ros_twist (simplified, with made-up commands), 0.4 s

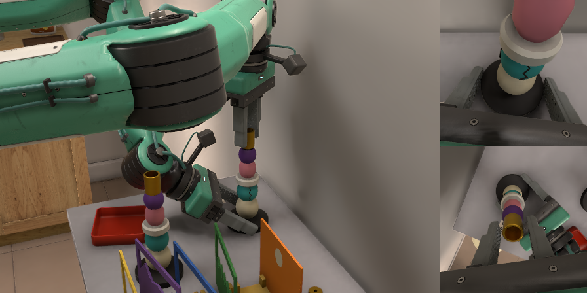R 639 -64 177, -1 -1 -100, -73 -68 1, 34. L 638 -64 15, 81 -15 -57, -18 -98 0, 76. Camera 344 -905 590, 25 86 -44, 96 -29 -2

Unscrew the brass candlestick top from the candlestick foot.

right_twist: {linear: {x: 0.000, y: -0.002, z: -0.004}, angular: {x: -0.02, y: 0.00, z: -2.17}}
right_gripper: {position: 0.000}
left_twist: {linear: {x: 0.000, y: 0.000, z: 0.000}, angular: {x: 0.00, y: 0.00, z: 0.00}}
left_gripper: {position: 0.066}
